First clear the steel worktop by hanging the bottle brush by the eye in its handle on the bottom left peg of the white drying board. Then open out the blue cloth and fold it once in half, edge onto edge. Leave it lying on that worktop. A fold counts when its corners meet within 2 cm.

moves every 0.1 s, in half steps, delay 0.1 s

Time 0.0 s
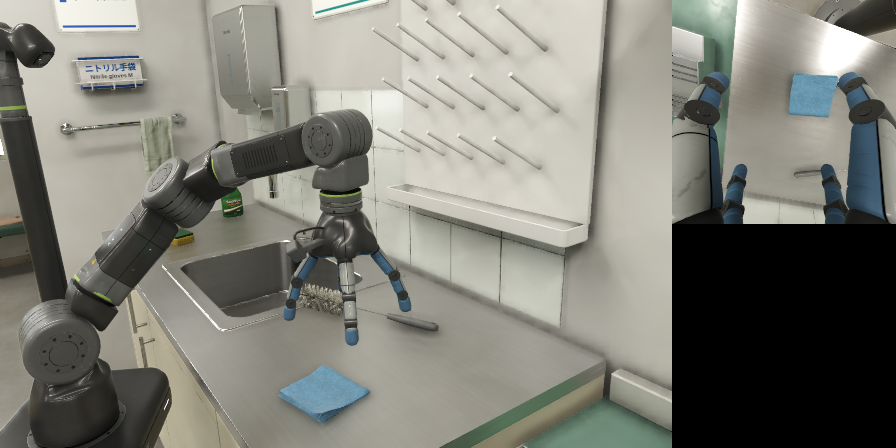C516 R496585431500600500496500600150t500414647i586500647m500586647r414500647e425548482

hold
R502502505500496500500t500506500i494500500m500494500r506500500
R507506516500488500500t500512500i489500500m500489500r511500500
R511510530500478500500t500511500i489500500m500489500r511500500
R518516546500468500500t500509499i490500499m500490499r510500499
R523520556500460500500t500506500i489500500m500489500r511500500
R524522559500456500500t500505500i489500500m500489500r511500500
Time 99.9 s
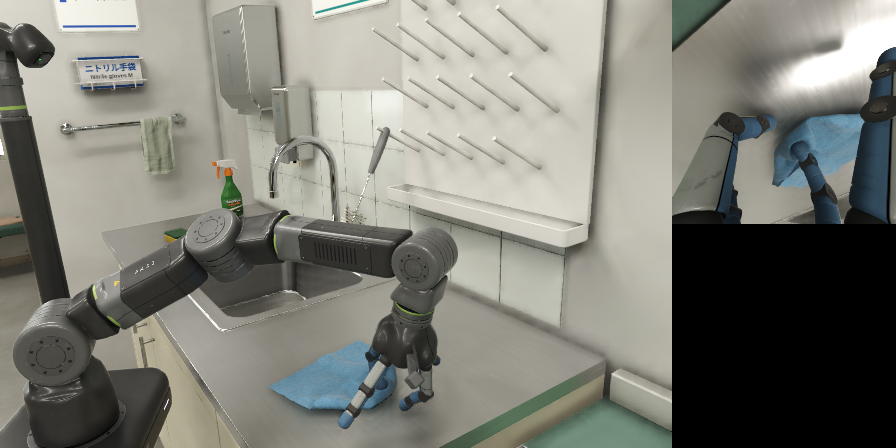C516 R513625434482597518432475569030t500477647i613500630m500523646r390500633e444569468

R502442501480500481500
R503434499477500478500r496500496
R501434498477500478500
R501444498480500479500
R501464498
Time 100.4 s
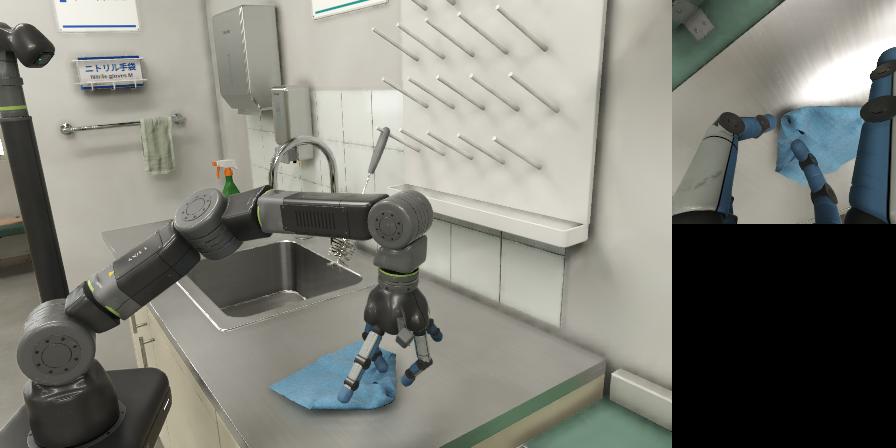C516 R513612434497600503430496571030t500477647i613500630m500523646r386500630e437561478

R500482500494500493500
hold
hold
hold
R492504510500492500500t500503500m500498500
R482508519498484499500t500502499
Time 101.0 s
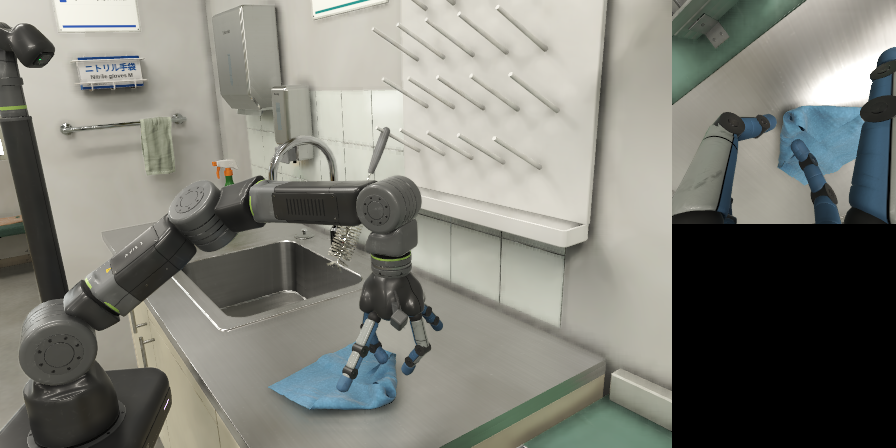C516 R513610434500600500430500571030t500477647i613500630m500523646r386500629e435559480

R465510533497470497500t500506498i499500500m500493498r503500503
R455512542498462495500t500501500i501500499m500500501r499500500
R448514550498456495500t500503499i501500499m500496498r501500501
R445516551498454495500t500499501i504500497m500501501r499500499e434466557
R445516551496454494500t500502499i502500498m500496498r500501500
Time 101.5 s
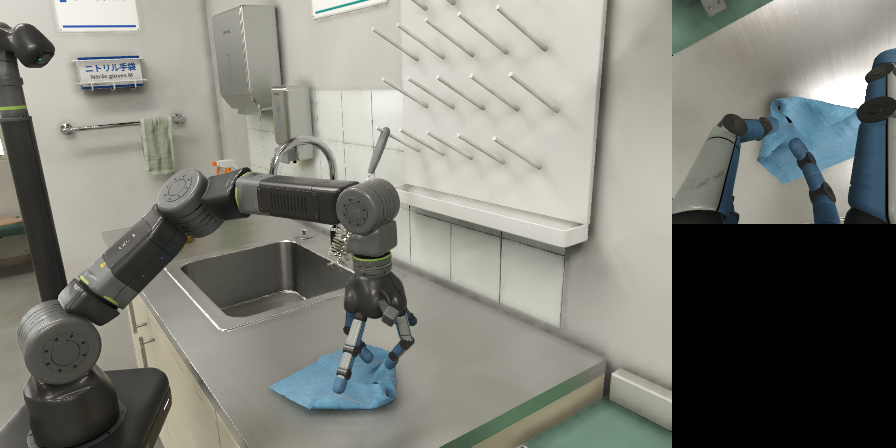C516 R505612442503600499415503552021t500482645i612500632m500519645r387500631e424552491

R445516551496454494500t500506497i499500501m500491496r501500501
R445516551498454495500t500499501i502500498m500501501r497500497
R448518550498454495500
R456522540497462497500
R466530532497472497500r496500497
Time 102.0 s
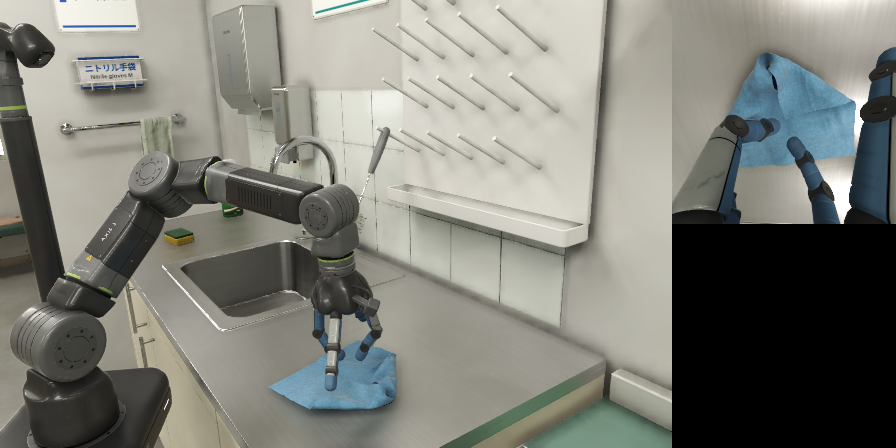C516 R494616452509600499402509520021t500481646i613500631m500518646r388500631e408545499

R480538518498484499500t500499500i503500497
R490542509500492500500r498500498
R497544503
R500540500
R500528500
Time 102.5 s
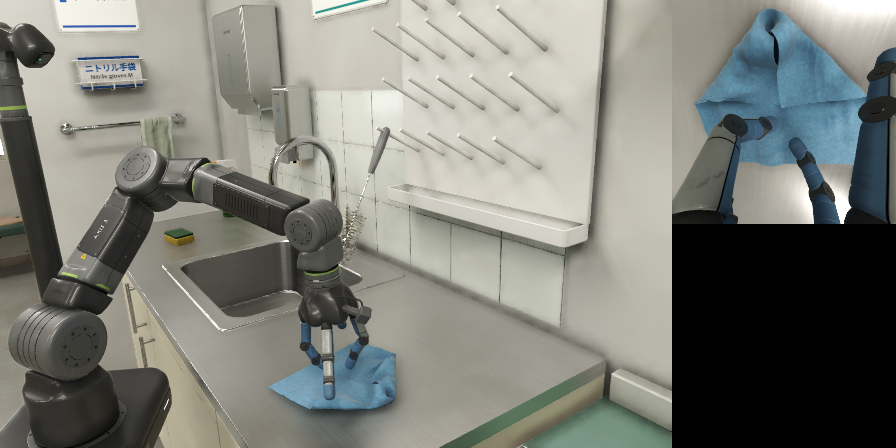C516 R490624456509600499401509510023t500480647i613500631m500519646r385500629e406545501

hold
hold
hold
R502502501t500497500m500504500
R504502500501500503500t500491500m500511500
R509502499t500487500m500518500
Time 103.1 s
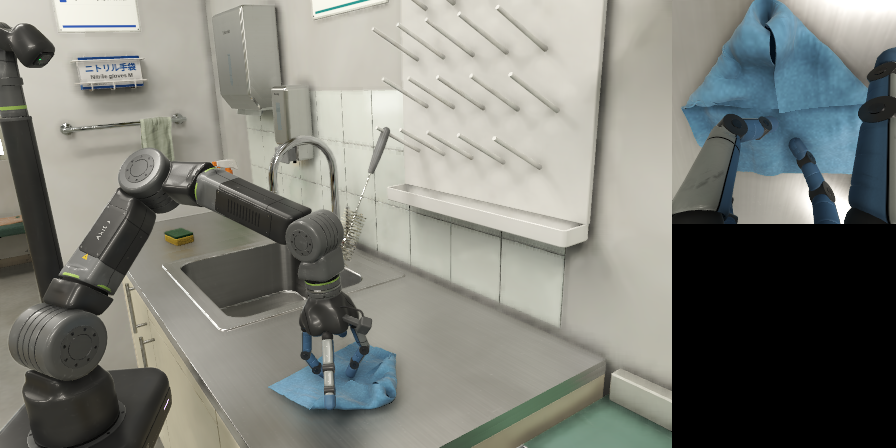C516 R491627456509600499401509510026t500478647i613500631m500520646r385500629e407546501

R509500499t500484500m500525500
R509500499499500502500t500483500m500530499
R507500499t500482500m500533498
R507502499501500503500t500482500m500533497
R506502500501500503500t500483500m500532496
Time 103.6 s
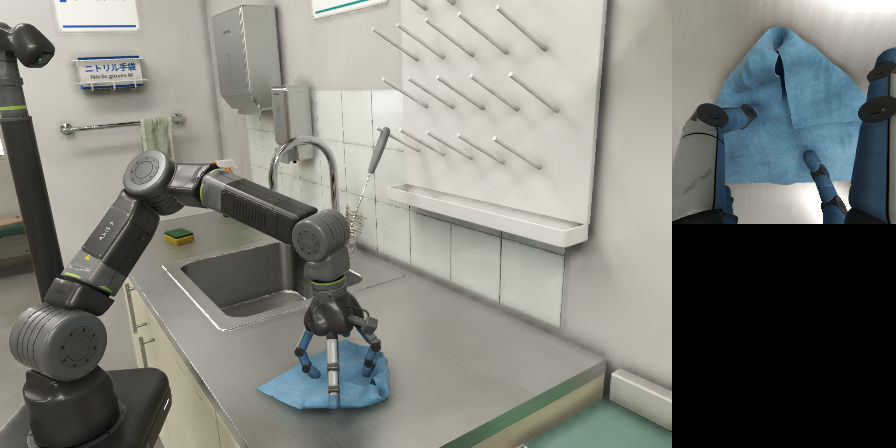C516 R492626455507600499401507510088t500452647i613500631m500556644r385500629e410547500

R509502499t500483500m500529495
R509500499499500502500t500483500m500520497
R509500499t500484500m500504503
R509500499t500483500m500499506
R507500499t500489500
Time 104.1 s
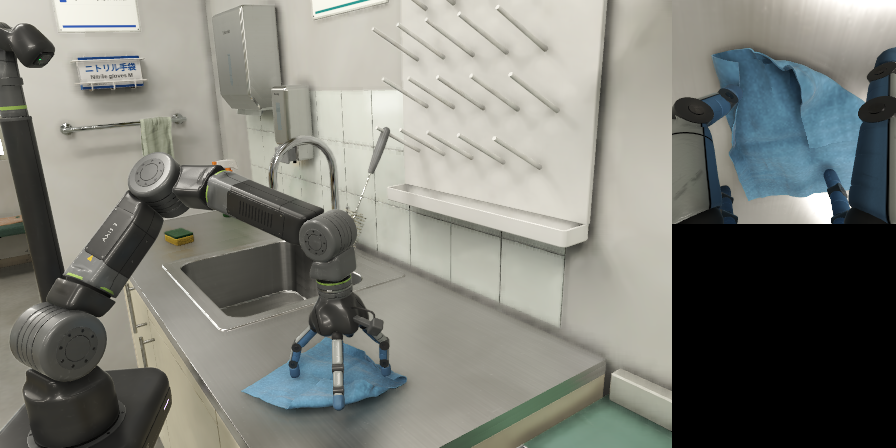C516 R494627455505600499401505510147t500425647i613500631m500588642r385500629e412548499

R509500499t500493499m500498503
R509500499499500502500m500496503
Rt500498500
R507502499m500495502
R509500499
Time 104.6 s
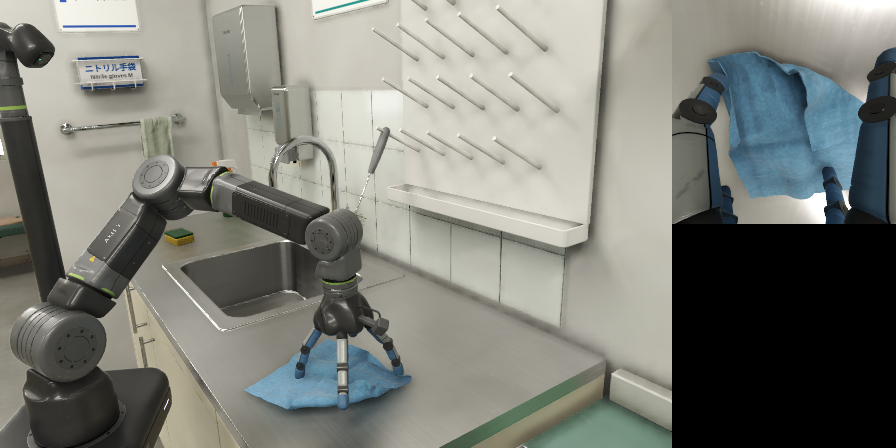C516 R496627455504600499401504510150t500414646i613500631m500588646r385500629e414549499

R509502499
R509502499m500496502
R507502499502500501500
R509500499
R509500499
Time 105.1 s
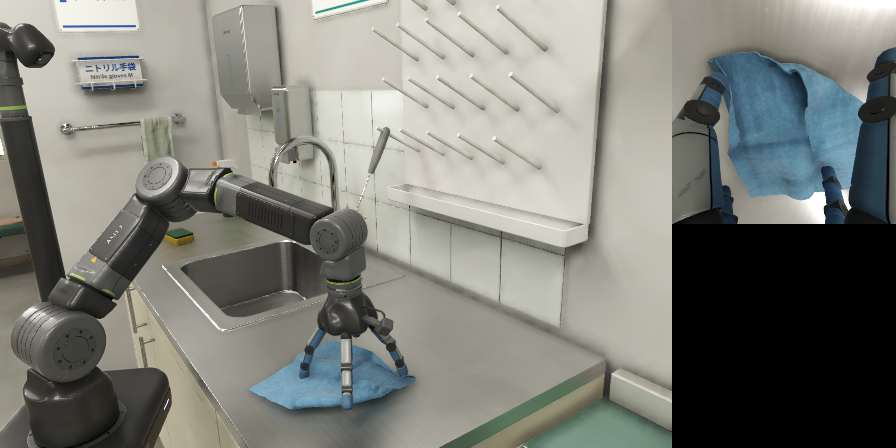C516 R497627455503600500401503510150t500414647i613500631m500586647r385500629e416550498

R509502499
R509502499
R509502499m500497500
R509500499
R509500499
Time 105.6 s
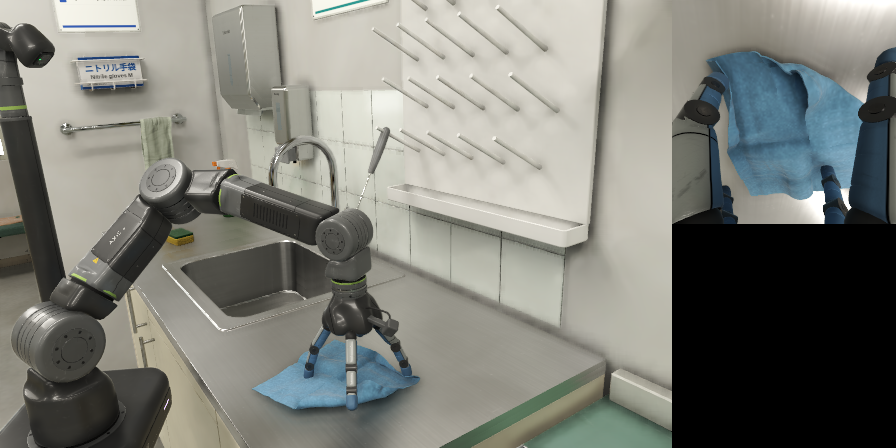C516 R499627455503600500401503510150t500414647i613500631m500585647r385500629e417551497

R507500499m500498500
R507502499500500500500m500499500
R507502499m500500501
R508502501m500501501
R508500501
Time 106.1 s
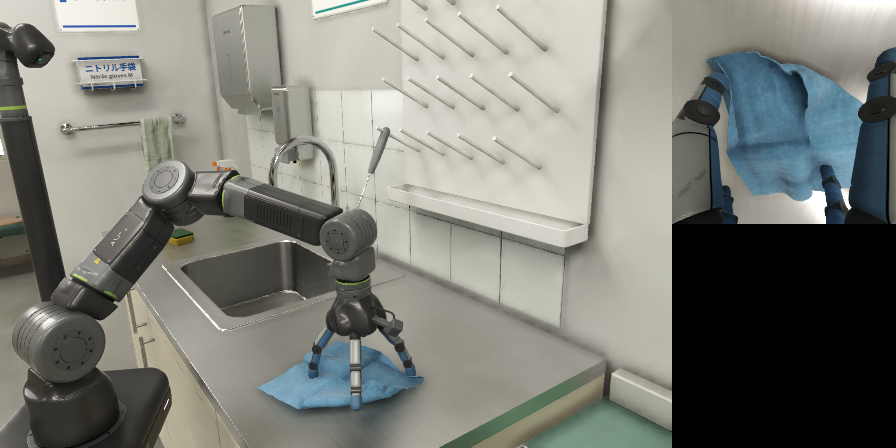C516 R501627455503600500401503510150t500414647i613500631m500585647r385500629e419552497

R508500501m500499500
R509500499
R509500499500500500500m500499500
R509500499
R507500499
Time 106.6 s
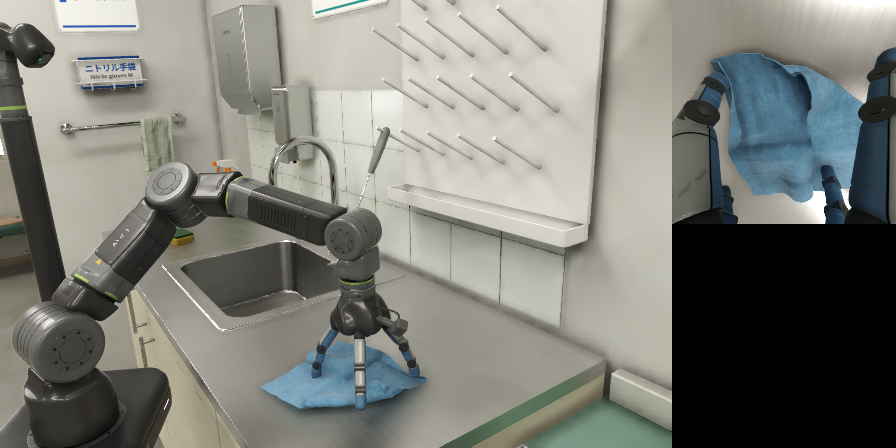C516 R503627455503600500401503510150t500414647i613500631m500585647r385500629e420553496

R507500499
R507500499
R509500499
R509500499
R509500499
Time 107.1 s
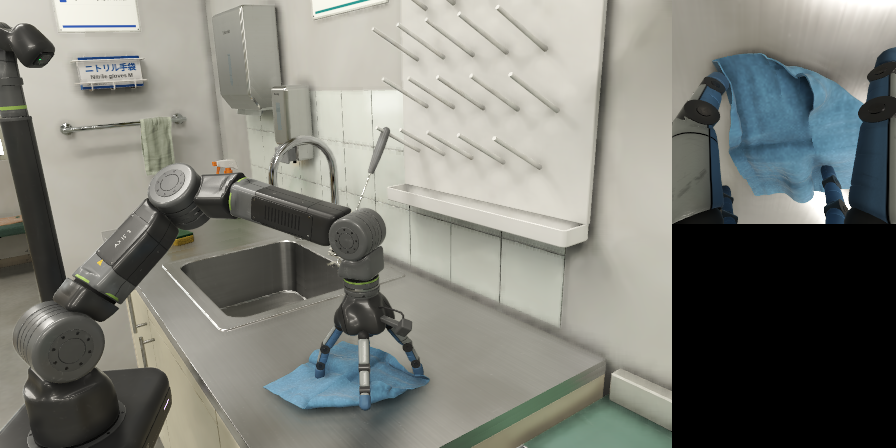C516 R504627454503600500401503510150t500414647i613500631m500585647r385500629e422554496

R509502499
R507502499m500501500
R507502499
R507500499
R508500501m500499500
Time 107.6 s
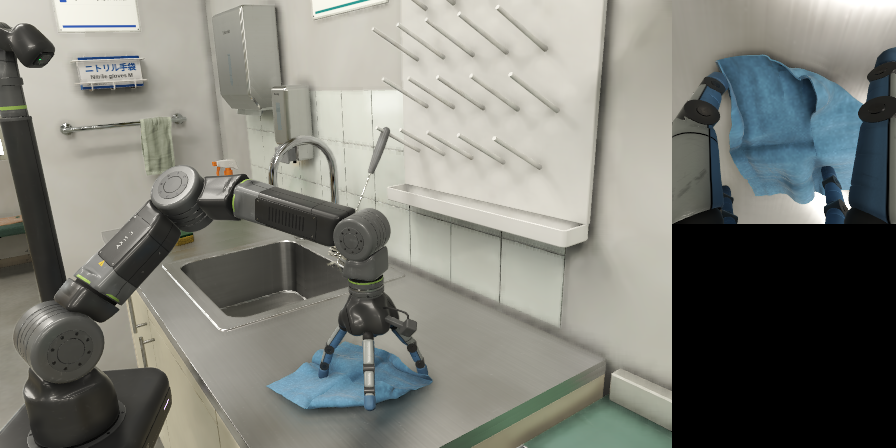C516 R506627454503600500401503510150t500414647i613500631m500587646r385500629e423554495

R506500500
Rm500498501
hold
hold
hold
R500480500t500506500i502500498m500494500
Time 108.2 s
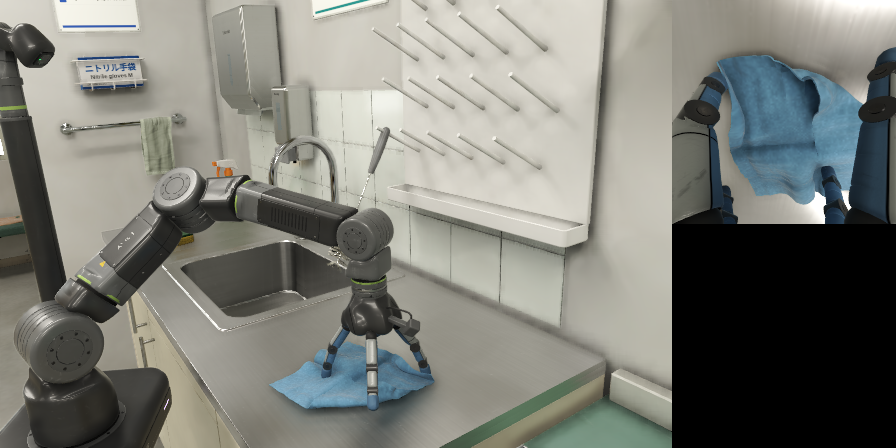C516 R507627454503600500401503510150t500414647i613500631m500586647r385500629e424555495

R500460500t500511500m500488500
R500444500500500500500t500511500m500489500
R497446501499502502500t500509499m500490499
R496460500499508502500t500506500m500489500
R496474500500514500500t500505500m500489500
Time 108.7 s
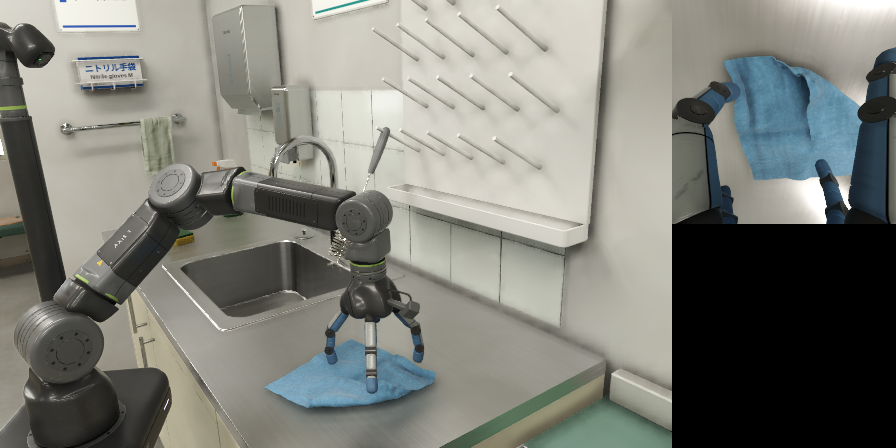C516 R506617454502600500401502511124t500429647i612500631m500569647r385500629e422552493

R493490501498524499500t500506500m500488500
R490496503498532499500t500507500m500489500
R488500504498540499500t500508500m500489500
R485500505499542497500t500508500m500488500
R485502505499544497500t500508500m500488500
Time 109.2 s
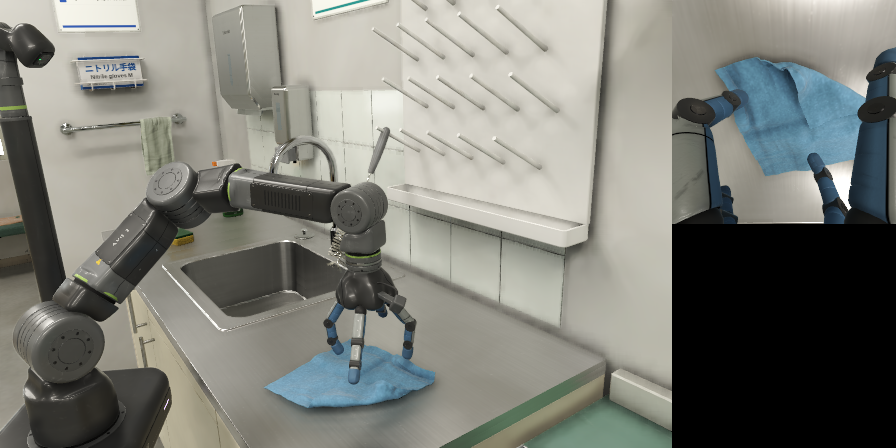C516 R505616455503600498406503534096t500440647i612500631m500552647r385500629e420553496

R485502505498544499500t500508500m500488500e490510524
R485502505498544499500t500508500m500488500e493514523
R485502505498542499500t500509500m500488500
R485500505499542497500t500512500m500487500
R486500503498544499500t500512500m500487500
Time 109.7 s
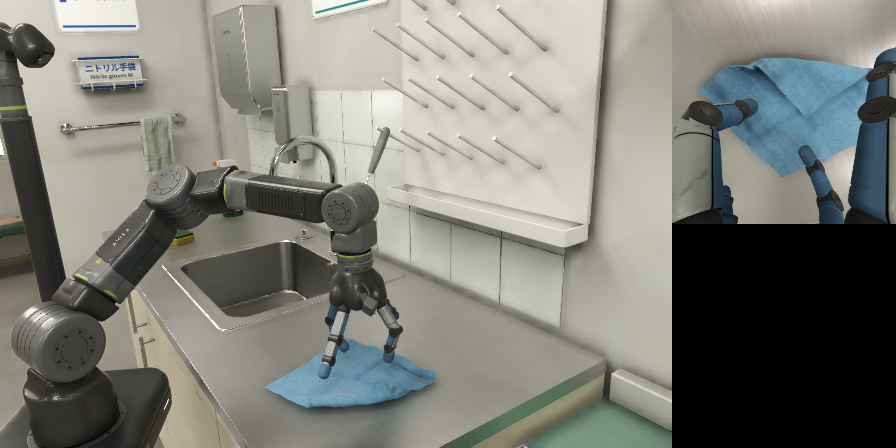C516 R501616456503600496422505562064t500454647i612500631m500534647r385500629e418554501

R486502503498544499500t500513500m500487500
R486502503498544499500t500513500m500494500
R485502505499542497500t500513500m500494500
R485500505498544499500t500513500
R485500505498544499500t500503499i502500498m500493498r501500501
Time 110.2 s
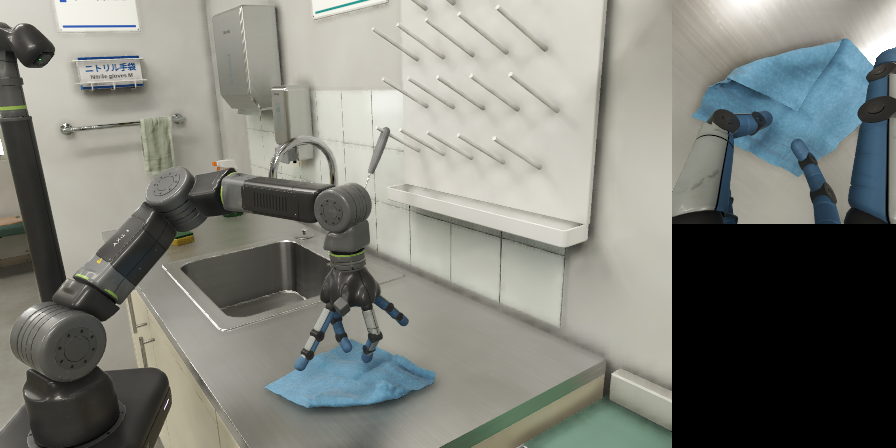C516 R498616456503600494447507584031t500475647i612500631m500522647r385500629e416557505

R487502506498544499500t500506497i499500500m500488495r505500504
R486502503499542497500t500502499i503500498m500499499r500499500
R487502506498542499500t500506499i503500498m500496498r501500501
R486500503498542499500t500508498i501500499m500493497r505500504
R486500503498542499500t500509496i495500504m500488494
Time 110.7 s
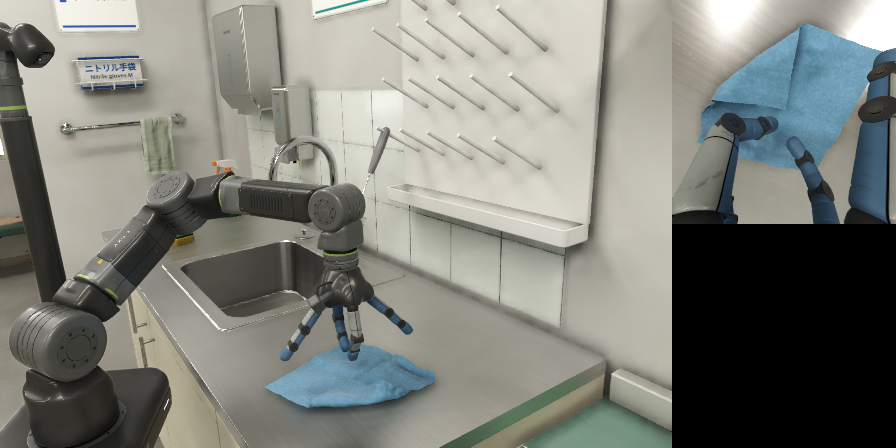C516 R495617457501600492476508597014t500483645i612500632m500513644r388500632e415560509

R488500502498536499500t500497502i503500497m500507503r497500497
R490500503498528499500
R495500502500518500500
Rr498500498
hold
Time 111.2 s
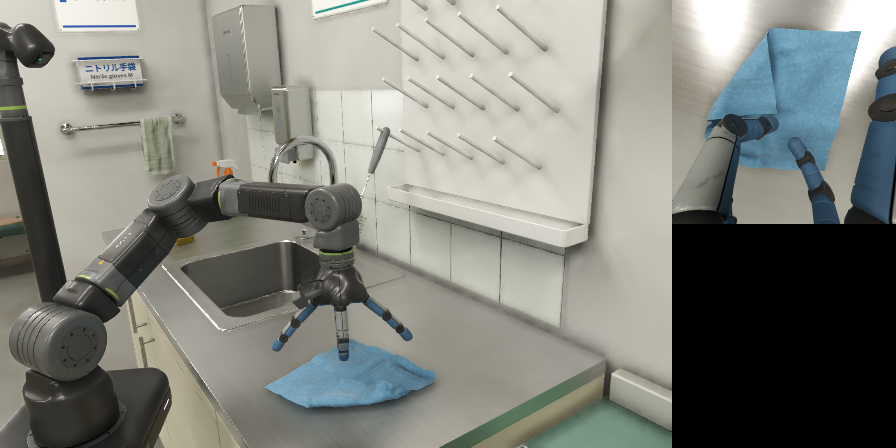C516 R493617458500600491496509600023t500480647i614500629m500519646r386500629e415561510

hold
R499514504500498500500
R499526508500496500500
R497538512
R496540511500496500500
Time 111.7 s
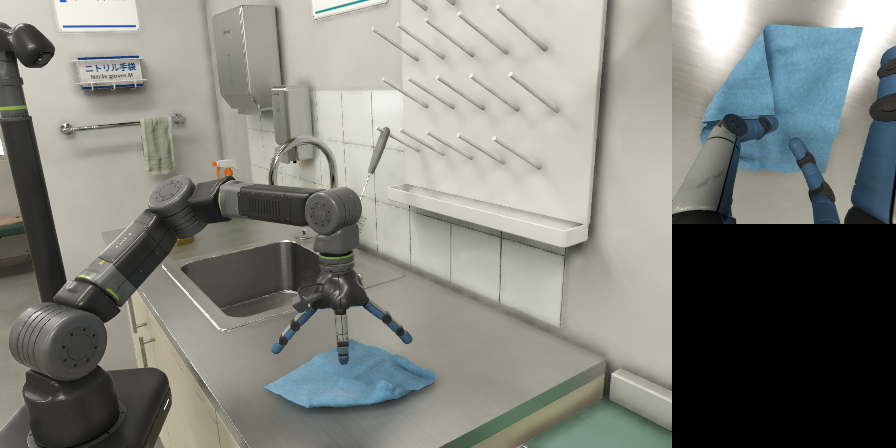C516 R493620459500600491495509599024t500480647i615500629m500520646r386500629e414562511

R496540511500496500500
R496536509500496500500
R499524508
hold
R499504502
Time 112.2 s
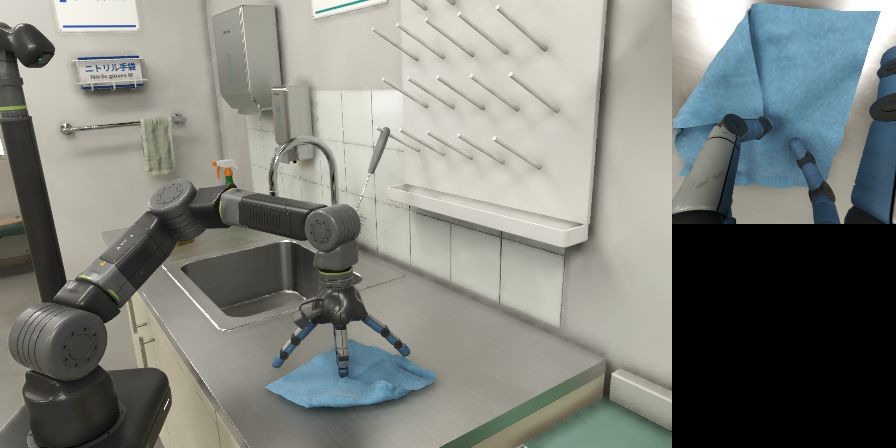C516 R492626461500600491492509599024t500480647i615500629m500519646r386500629e414564513

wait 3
R500500496t500497500m500505501
R500500494503500499500t500492500m500512501
R501500492t500487500m500519500
R501502492504500500500t500484500m500525499
R501502492t500483500m501529498
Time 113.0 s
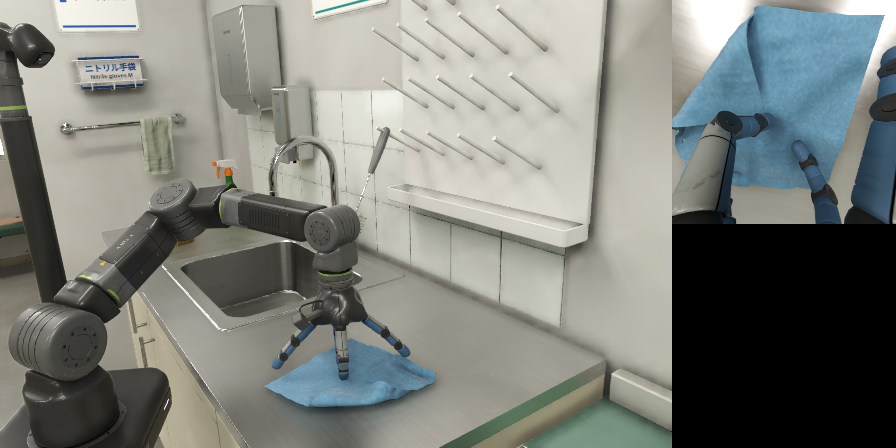C516 R492626460501600492493508599045t500469647i615500629m500530646r386500629e414563513

R501502492t500482500m501532498
R500500494502498501500t500482500m501532497
R500502494t500482500m500531496e507504499
R501502492502500501500t500483500m500529495
R501500492t500483500m500511501
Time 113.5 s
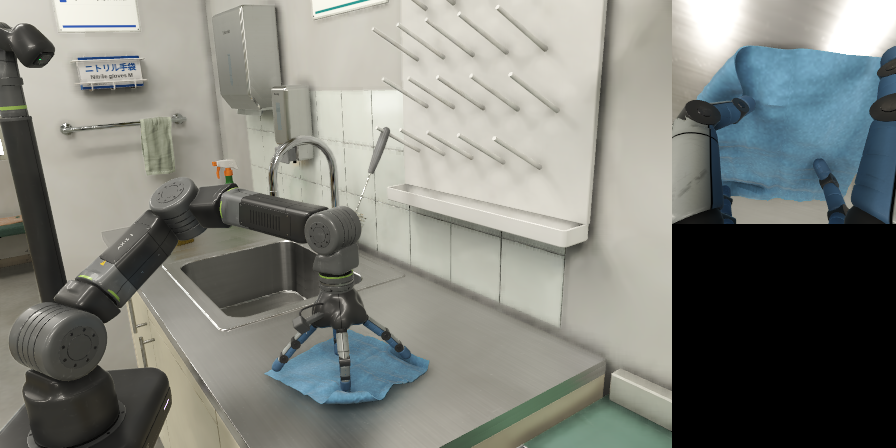C516 R493627458500600494492506600118t500441647i615500629m501575642r386500629e416563511

R502498490t500482499m499501504
R501498492t500484500m499500505
R501500492t500487500m500502504
R500500494502500501500
R500502494t500498500
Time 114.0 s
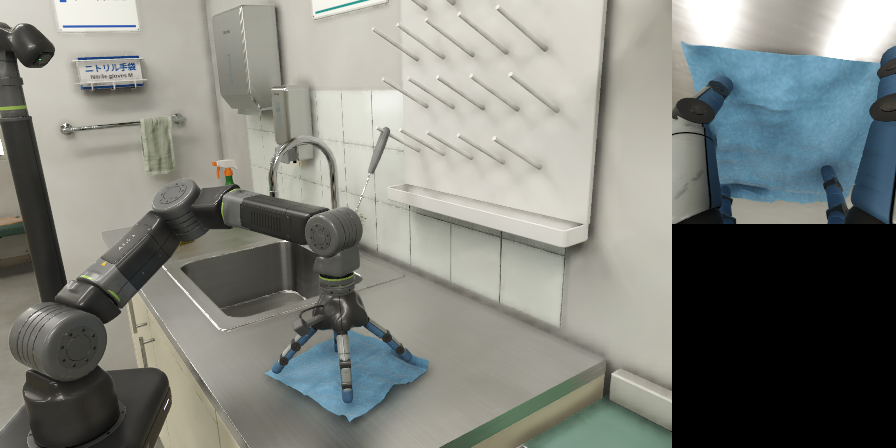C516 R493626456500600495492505600150t500415647i615500629m500587646r386500629e417563510

R501502492
R499502491m500498501
R499500491
R501500492500500500500
R501500492m500496502
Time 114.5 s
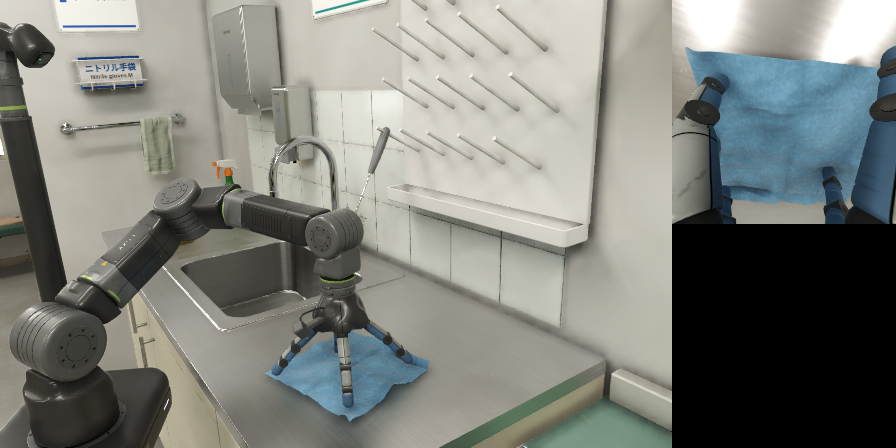C516 R493627455500600496492504600150t500415647i615500629m500588646r386500629e418563509

R501502492
R501502492
R501502492m500497501
R501502492500500500500
R501502492m500496501
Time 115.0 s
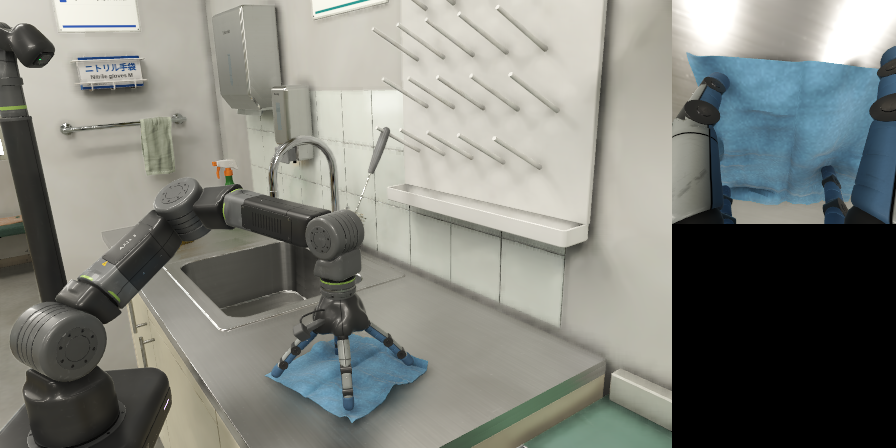C516 R493627453500600497492503600150t500415647i615500629m500586647r386500629e419562508

R501502492
R501500492m500497500
R501500492
R501500492
R501502492501500498500
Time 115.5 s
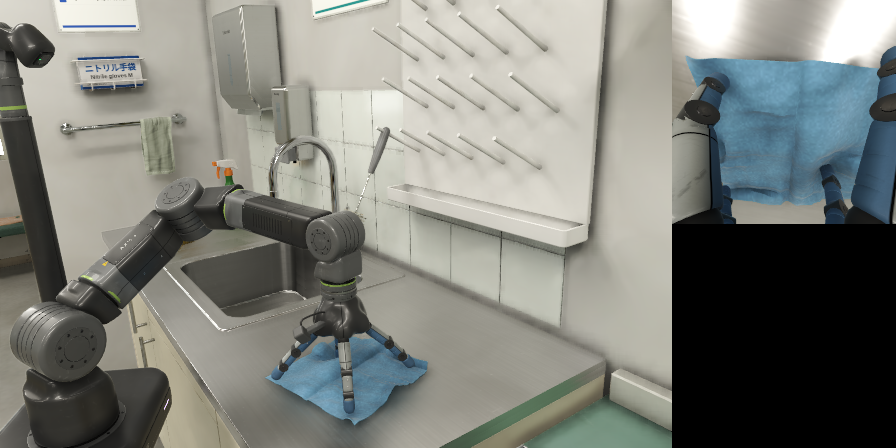C516 R493627451500600497492503600150t500415647i615500629m500584647r386500629e419562507

R499502491
R499500491m500500501
R501500492
R501500492
R501500492m500499500
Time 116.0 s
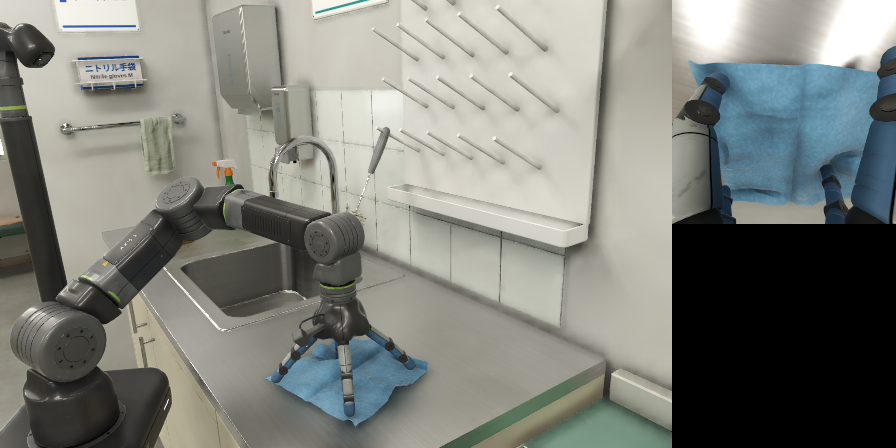C516 R493627450501600498492502600150t500415647i615500629m500585647r386500629e420562506

R500500494m500499500
R500500494
R500500494
R501500492
R501500492m500501500
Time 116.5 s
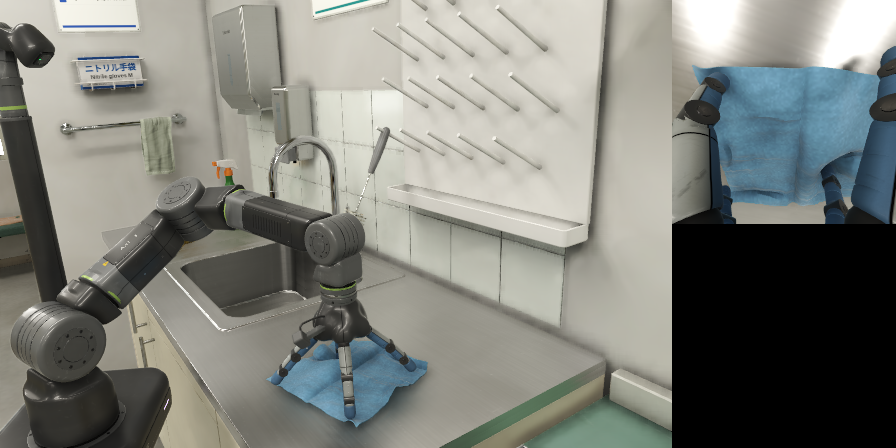C516 R493627448501600498492502600150t500415647i615500629m500585647r386500629e421562505

R501500492
R501500492
R501500492m500499500
R499500491
R499500491
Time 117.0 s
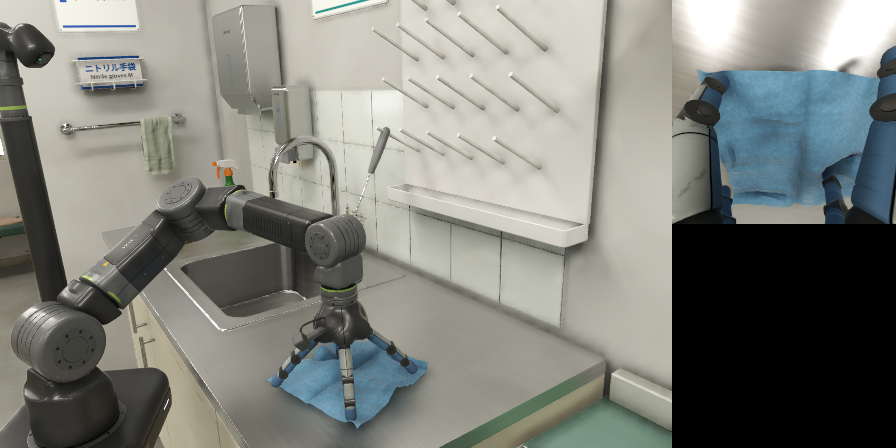C516 R494627446501600497492503600150t500415647i615500629m500586647r386500629e421562505

R499500491502500501500
R501500492
R500500494
R501500496
hold
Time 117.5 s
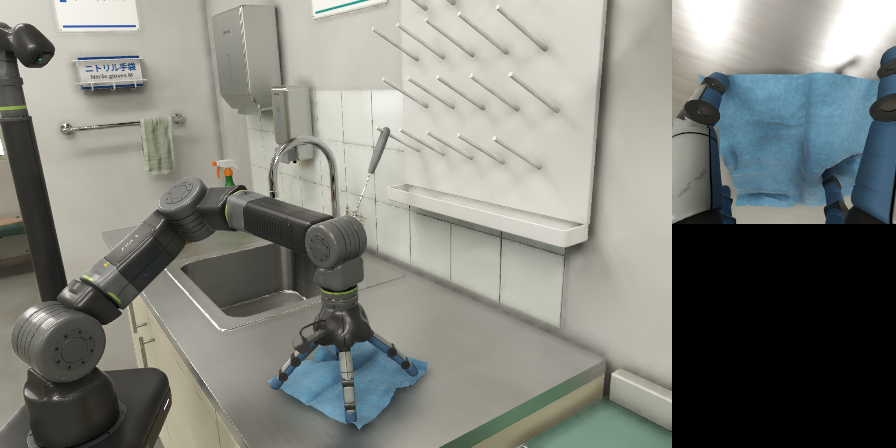C516 R494627445500600498492502600150t500415647i615500629m500585646r386500629e422561503

hold
hold
R500480500t500502500m500497500
R500458500t500508500m500491500
R501442498500498500500t500511500m500488500
R503444497500496500500t500510500m500489500
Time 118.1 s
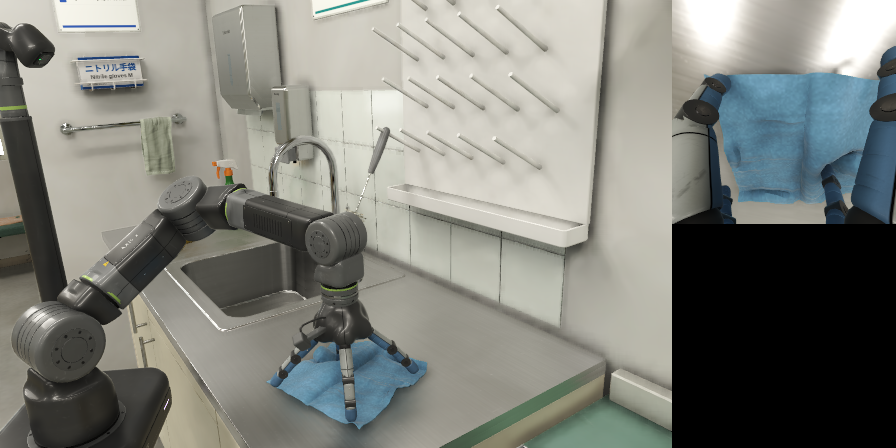C516 R494622444500600498492502600142t500420647i615500629m500579647r386500629e422560502

R506460496500494500500t500508500m500489500
R509474495500490500500t500506500m500489500
R511488494500488500500t500505499m500489500
R514494493500486500500t500506499m500489500
R516498493500486500500t500507500m500488500
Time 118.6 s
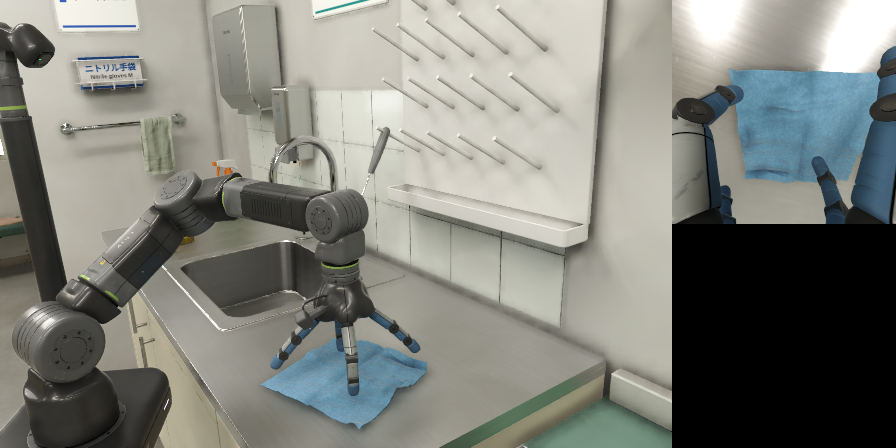C516 R495615443500600498486502599113t500433647i615500629m500562647r386500629e422558500

R516498493500484500500t500508500m500488500
R516498493500484500500t500508500m500488500
R514498493500484500500t500508500m500488500
R514498491500484500500t500508500m500488500
R516498493502484501500t500508500m500488500
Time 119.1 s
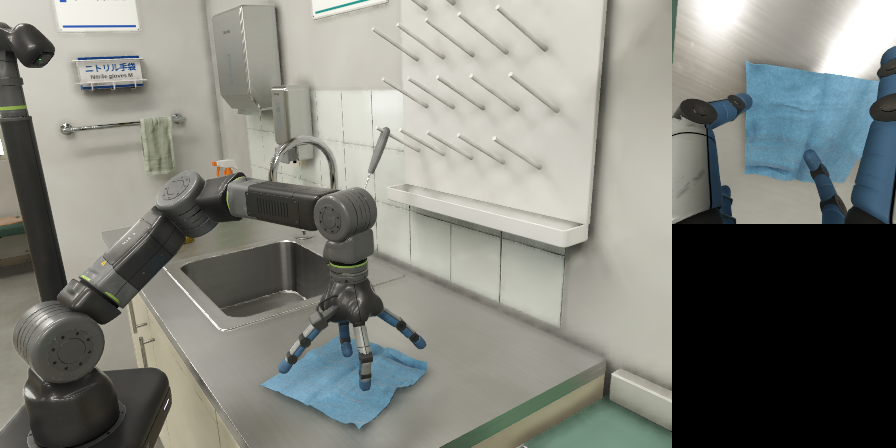C516 R499615442500600498475502597083t500445647i615500629m500544647r386500629e425557497

R514496491502484501500t500511500m500487500
R514496491500486500500t500512500m500488500
R514496493500486500500t500512500m500494500
R516498493500484500500t500512500m500495500
R516498493500484500500t500512500
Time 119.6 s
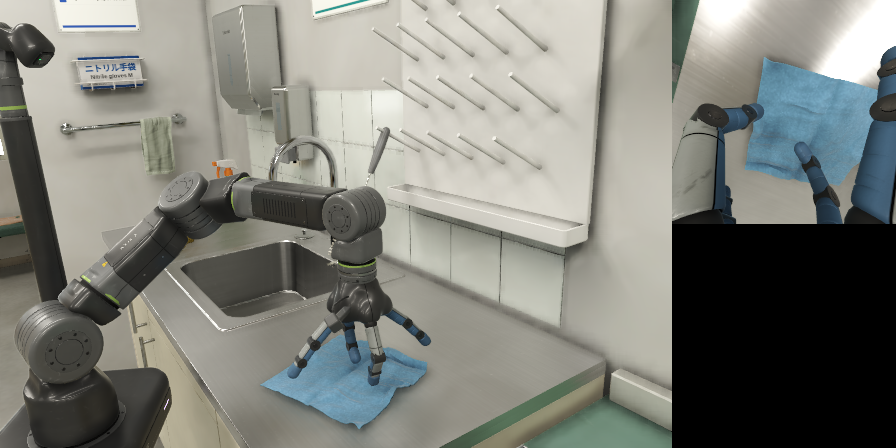C516 R502614440500600499464501593051t500462647i615500629m500529647r386500629e427557493

R516496491500484500500t500501500m500496499
R514496491500484500500t500504498i497500503m500491497r502500502
R514498491500484500500t500505500i500500501m500500499r499500500
R514498491500486500500t500505499i499500501m500497499r500500501
R516498493500486500500t500507498i497500502m500493497r505500504
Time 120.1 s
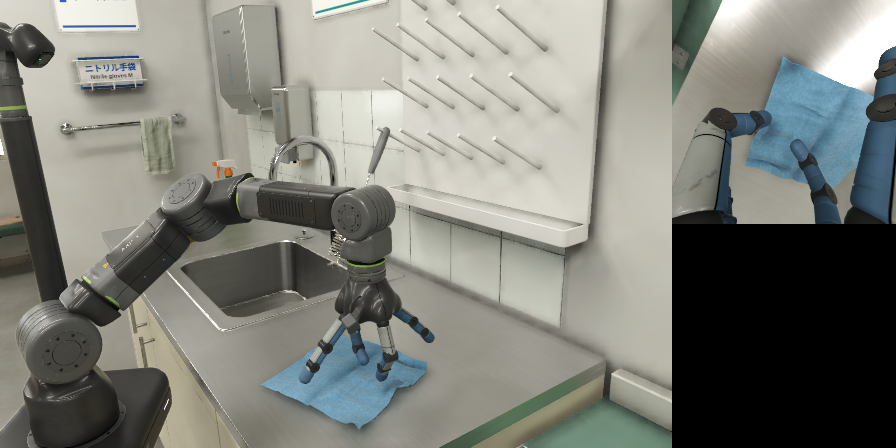C516 R505614438500600499453501588035t500472646i614500629m500523645r385500629e429558490

R516496493500484500500t500499500i501500499m500502501r501500500
R516498493502484501500t500500501i504500496m500505502r498500498
R516496491502484501500i503500498r498500498
R514498491502486501500t500500501i504500496r498500498
R514496493501484498500r497500498
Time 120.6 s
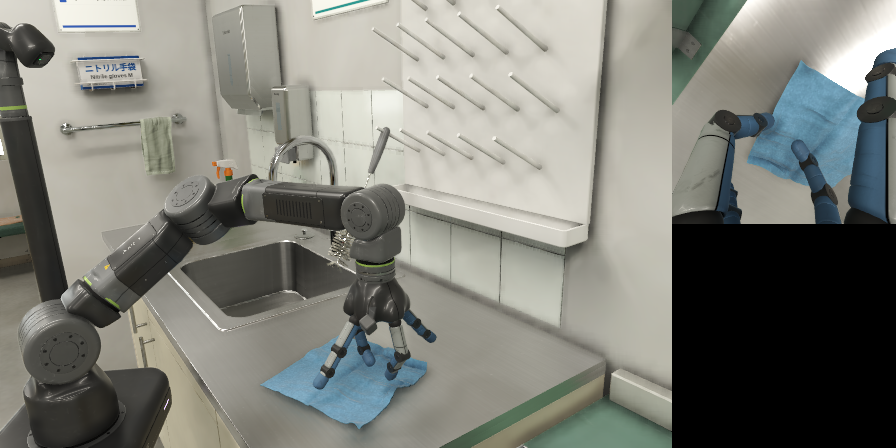C516 R508613437500600500443500582035t500474646i612500632m500525646r390500634e432558486

R514498493501484498500i502500498r494500495
R516496493500484500500
R516498491500486500500
R516498491500486500500
R514498493500486500500
